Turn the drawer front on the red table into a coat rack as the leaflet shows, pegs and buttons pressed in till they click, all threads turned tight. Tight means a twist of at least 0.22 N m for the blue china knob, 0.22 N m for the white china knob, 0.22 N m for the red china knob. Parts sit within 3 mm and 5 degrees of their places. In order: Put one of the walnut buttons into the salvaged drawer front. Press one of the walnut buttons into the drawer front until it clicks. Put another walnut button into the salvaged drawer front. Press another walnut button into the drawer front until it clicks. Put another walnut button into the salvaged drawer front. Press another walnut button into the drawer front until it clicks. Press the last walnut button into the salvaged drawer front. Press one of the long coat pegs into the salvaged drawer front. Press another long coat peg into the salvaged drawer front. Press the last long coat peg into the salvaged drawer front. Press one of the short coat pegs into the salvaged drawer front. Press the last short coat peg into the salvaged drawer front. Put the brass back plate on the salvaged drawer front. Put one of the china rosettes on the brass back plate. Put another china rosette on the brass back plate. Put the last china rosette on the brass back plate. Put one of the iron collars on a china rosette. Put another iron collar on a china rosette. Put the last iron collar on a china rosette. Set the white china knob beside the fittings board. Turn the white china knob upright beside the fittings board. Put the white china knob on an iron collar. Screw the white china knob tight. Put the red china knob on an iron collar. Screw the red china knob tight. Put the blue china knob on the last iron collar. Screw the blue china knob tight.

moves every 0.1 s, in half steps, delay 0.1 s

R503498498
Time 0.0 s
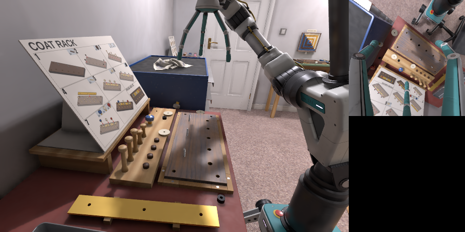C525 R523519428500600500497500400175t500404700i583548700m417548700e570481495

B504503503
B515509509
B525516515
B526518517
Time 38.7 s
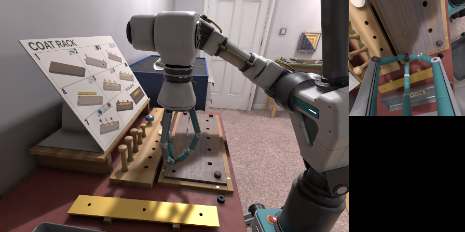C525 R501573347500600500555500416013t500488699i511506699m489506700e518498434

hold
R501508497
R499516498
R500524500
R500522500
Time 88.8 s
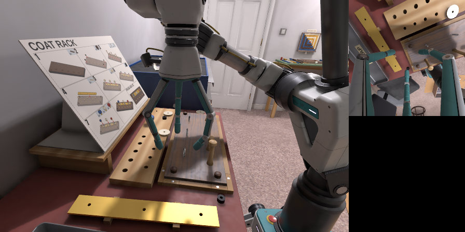C525 R499555336501600500577499564077t500455699i539522699m461522700e516503418

R429548410499416503500
R447580431498416504500
R464600456498420504500
R483596480498432504500
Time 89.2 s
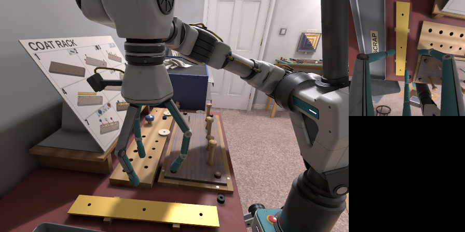C525 R488565321501600501535499593077t500455699i539522699m461522700e516512403

R495576491498448501500
R501546497498468501500
R502526499
R502512499
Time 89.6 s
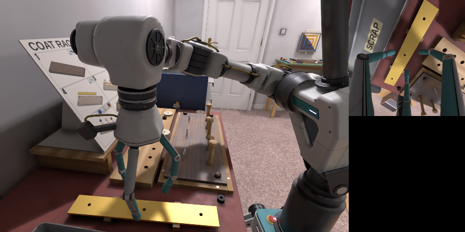C525 R486577319501600500507500600077t500455699i539522699m461522700e514517403

hold
hold
hold
hold
hold
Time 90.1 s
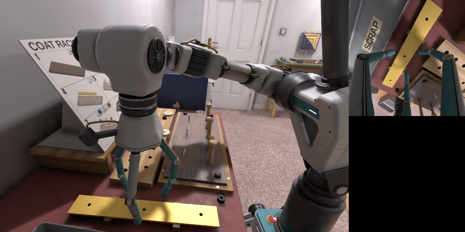C525 R486579319500600500506500600077t500455699i539522699m461522700e514518404

R504508502
R505516504500498500500
R504522502
R503520501
R502518499
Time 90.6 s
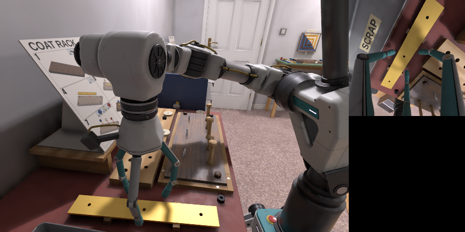C525 R486582320500600500505500600077t500455699i539522699m461522700e513520405

R502516499
R502516499
R502516499
hold
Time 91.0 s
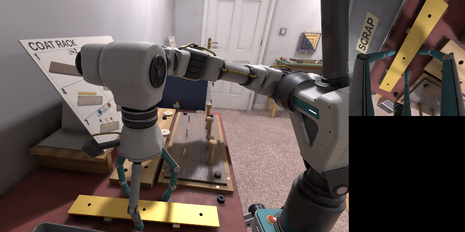C525 R486585320500600500505500600077t500455699i539522699m461522700e513522405

hold
hold
R502500499
R503496498t500503500i498499500m502499500
Rt500508500i493496500m507496500
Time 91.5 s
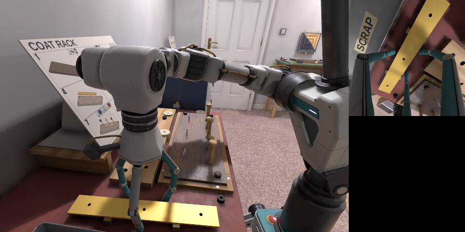C525 R486586320500600500505500600077t500456699i539522699m461522699e513522405

Rt500512500i490494500m510494500
R502496499t500501500i499500500m501499500
Rt500505499i494497499m506496499
Rt500509498i490494498m510494498
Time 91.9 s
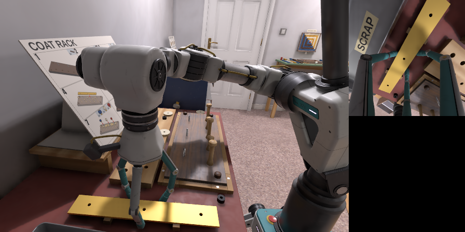C525 R486586320500600500505500600063t500462700i533519699m467519699e513522405

Ri489493498m512494498
Rt500510498i491494498m509494498
hold
hold
hold
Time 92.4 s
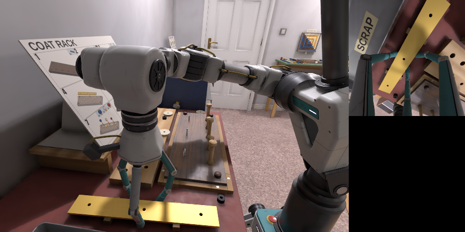C525 R486586320500600500505500600050t500465699i524517698m476517698e513522405

hold
R503494501
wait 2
R503494501
hold
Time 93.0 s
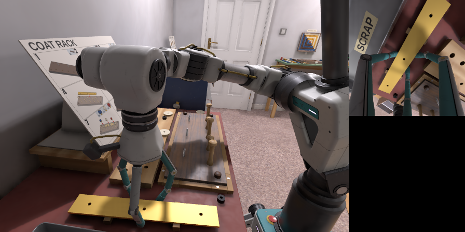C525 R486586320500600500505500600050t500465699i524517698m476517698e513522405

hold
R502492499
R502488499
R502486499
R504484500
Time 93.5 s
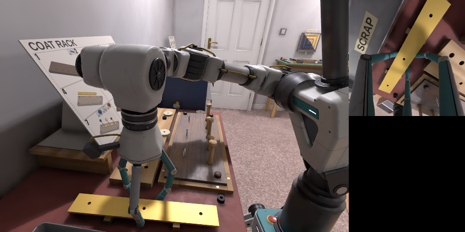C525 R486585320500600500505500600050t500465699i524517698m476517698e513521405

R504486500
R504486500
R502488499
hold
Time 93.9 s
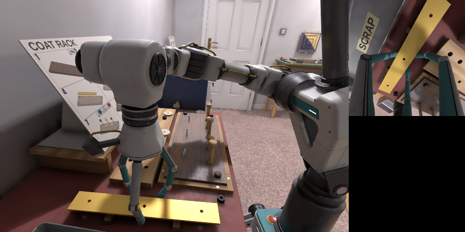C525 R486583320500600500505500600050t500465699i524517698m476517698e513520405

R502494499
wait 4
R502498499
hold
hold
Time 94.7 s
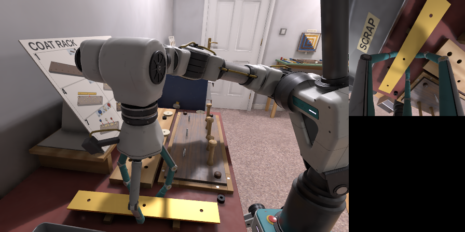C525 R486583320500600500505500600050t500465699i524517698m476517698e513521405

hold
hold
R504486500500510500500
R503474501500520500500
R503448501500534500500
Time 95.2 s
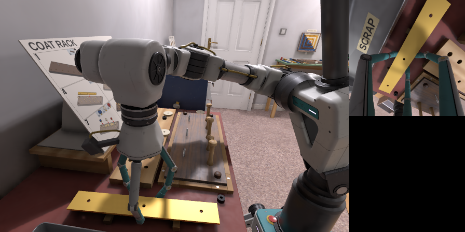C525 R486583320500600500508500600050t500465699i524517698m476517698e513520405

R504422502501544502500
R509398511500550500500
R515386526500552500500
R524396556500552500500
